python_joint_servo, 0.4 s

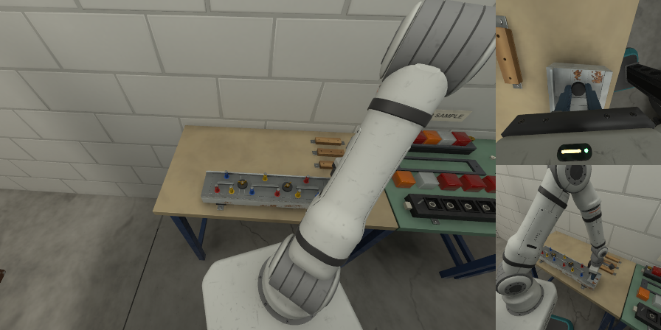R joints 50 28 130 0 22 50, 314 -300 73, 0 0 -100, -98 18 0, 26. Torso joints 572. Base. Head -15 52. Camera -4 130 747, 60 -17 -78, -27 -96 0
arm.servo_j([0.870, 0.493, 2.274, 0.006, 0.377, 0.877])
arm.gripper.move(0.026)
torso.move(0.572)
base.move(0.000, 0.000, 0.000)
head.move(-0.269, 0.901)

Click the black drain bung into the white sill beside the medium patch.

arm.gripper.move(0.041)
base.move(0.000, 0.000, -0.001)
head.move(-0.268, 0.901)
